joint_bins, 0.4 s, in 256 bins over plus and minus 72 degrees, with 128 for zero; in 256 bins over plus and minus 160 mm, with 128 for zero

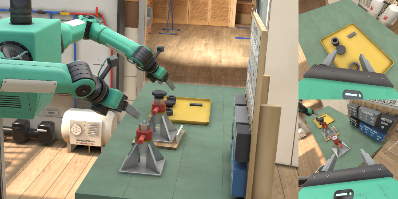R joints 34 105 -35 134 -50 33 -39, 446 -308 1135, 47 67 -58, 82 -57 0, 78. L joints 100 84 -114 123 -144 80 90, 525 538 1001, 49 53 -69, 67 -73 -9, 76. Torso joints 663. Camera 616 -1631 1559, -7 96 -28, 100 9 3

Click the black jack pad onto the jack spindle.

128 128 128 128 128 128 128 181 117 127 125 116 115 121 151 175 128
